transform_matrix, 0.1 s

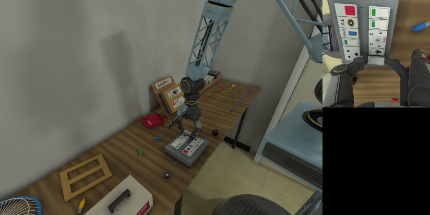R 514 181 872, 0 0 -100, 98 20 0, 41, tips 0 -33 176, 30 106 171, 0 31 178, -30 101 173. Camera 87 687 1431, 67 -52 -53, -62 -79 -2
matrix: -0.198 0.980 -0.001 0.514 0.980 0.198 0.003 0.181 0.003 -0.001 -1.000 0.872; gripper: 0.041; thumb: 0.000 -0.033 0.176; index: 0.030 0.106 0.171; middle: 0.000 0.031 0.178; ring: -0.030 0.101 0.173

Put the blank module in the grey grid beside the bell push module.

matrix: -0.198 0.980 -0.001 0.514 0.980 0.198 0.003 0.181 0.003 0.000 -1.000 0.872; gripper: 0.040; thumb: 0.000 -0.034 0.176; index: 0.030 0.111 0.169; middle: 0.000 0.031 0.179; ring: -0.030 0.105 0.171
